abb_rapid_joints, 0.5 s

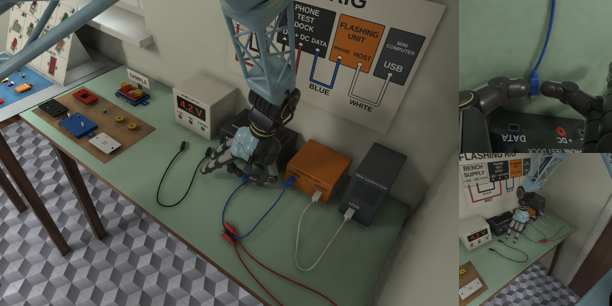R joints 27 56 22 100 -19 34 -111, 704 -77 17, -7 16 -99, -42 89 17, 13, tips 0 -20 158, 30 106 172, 0 16 159, -30 103 172. Torso joints 581. Camera 248 -457 676, 52 50 -69, 71 -70 3
MoveAbsJ [26.9,56.4,22.3,99.6,-19.1,33.8,-111.3], vmax, fine, tool0;
g_MoveTo 13.0;
Set_thumb [0.0,-20.2,157.8];
Set_index [30.3,105.9,171.6];
Set_middle [0.0,16.2,159.2];
Set_ring [-30.3,102.5,172.5];
Set_torso [580.8];

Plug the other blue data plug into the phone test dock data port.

MoveAbsJ [26.9,56.3,22.5,99.4,-19.2,34.2,-111.5], vmax, fine, tool0;
g_MoveTo 13.2;
Set_thumb [0.0,-20.1,157.9];
Set_index [30.3,122.7,158.9];
Set_middle [0.0,16.5,159.4];
Set_ring [-30.3,123.5,158.0];
